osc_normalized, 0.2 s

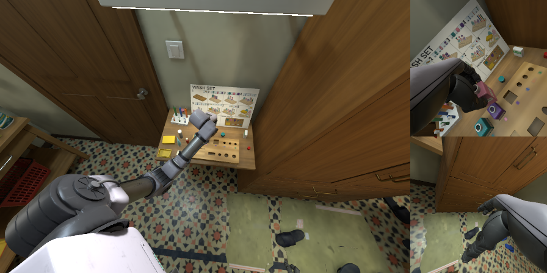R 270 -330 84, 0 0 -100, 100 0 0, 96, tips 15 -12 123, 26 105 124, 5 106 125, -16 106 122, -40 102 103. L 555 345 174, 1 -1 -100, -96 -30 0, 31, tips 15 -23 124, 22 -69 126, 5 -69 125, -12 -43 56, -28 -40 51. Base. Head 45 60. Camera 207 47 856, 35 36 -87, 71 -70 0

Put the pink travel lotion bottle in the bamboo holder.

[0.000, 0.000, 0.000, 0.000, 0.000, 0.000, -1.00, 0.000, 0.000, 0.000, 0.000, 0.000, 0.000, 0.000, 0.000, 0.000, 0.000, 0.000, 0.000, 0.000, 0.000, 0.000, 0.054, -0.154, -0.200, 0.000, -0.006, 0.300, 0.66, 0.000, 0.000, 0.000, 0.000, 0.000, 0.000, 0.000, 0.000, 0.000, 0.000, 0.000, 0.000, 0.000, 0.000, 0.000, 0.000, 0.000, 0.000, 0.000, 0.000]
